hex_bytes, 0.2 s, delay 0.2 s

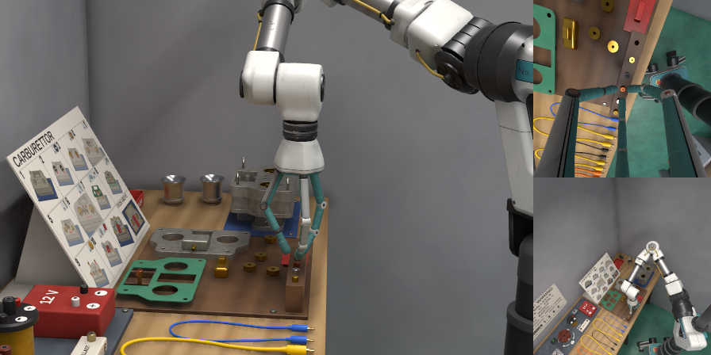R 64 560 1468, 0 100 0, 95 0 -31, 21, tips 0 -17 200, 14 8 200, -15 8 200. Base. Camera 644, 1 28 96, 100 -2 0

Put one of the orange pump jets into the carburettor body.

8027FD855800800800EF580083A8067BE7D88018447DB805800800800
